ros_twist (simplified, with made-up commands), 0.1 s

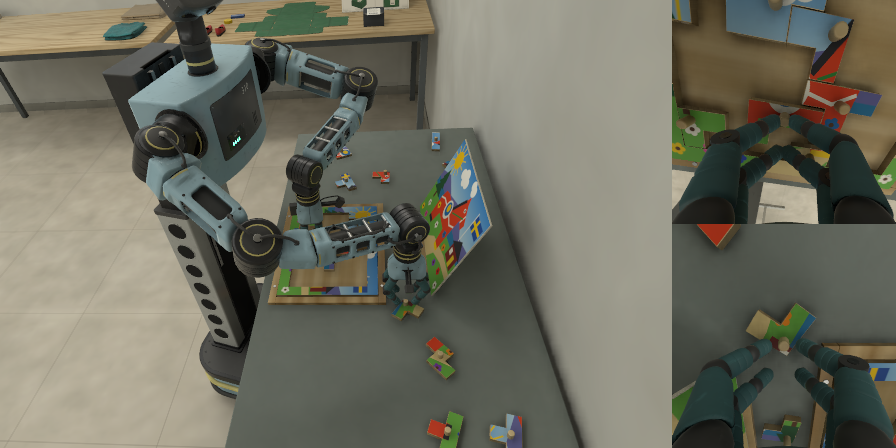R 557 -154 26, 0 0 -100, -96 -27 0, 24, tips 18 -20 131, 19 20 131, -19 20 131, -19 -20 131. L 280 -36 38, -3 1 -100, 42 -91 -2, 6, tips 19 12 130, 19 -11 131, -19 -7 129, -19 4 129. Base. Camera 672 -817 855, -28 69 -67, 95 31 -8

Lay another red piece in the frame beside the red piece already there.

right_twist: {linear: {x: 0.000, y: 0.000, z: 0.000}, angular: {x: 0.00, y: 0.00, z: 0.00}}
right_gripper: {position: 0.024}
right_thumb: {thumb_x: 0.000, thumb_y: 0.000, thumb_z: 0.000}
right_index: {index_x: 0.000, index_y: 0.000, index_z: 0.000}
right_middle: {middle_x: 0.000, middle_y: 0.000, middle_z: 0.000}
right_ring: {ring_x: 0.000, ring_y: 0.000, ring_z: 0.000}
left_twist: {linear: {x: 0.005, y: -0.002, z: -0.019}, angular: {x: 0.00, y: 0.00, z: 0.00}}
left_gripper: {position: 0.000}
left_thumb: {thumb_x: 0.000, thumb_y: 0.000, thumb_z: 0.000}
left_index: {index_x: 0.000, index_y: 0.000, index_z: 0.000}
left_middle: {middle_x: 0.000, middle_y: 0.000, middle_z: 0.000}
left_ring: {ring_x: 0.000, ring_y: 0.000, ring_z: 0.000}
cmd_vel: {linear: {x: 0.000, y: 0.000}, angular: {z: 0.00}}
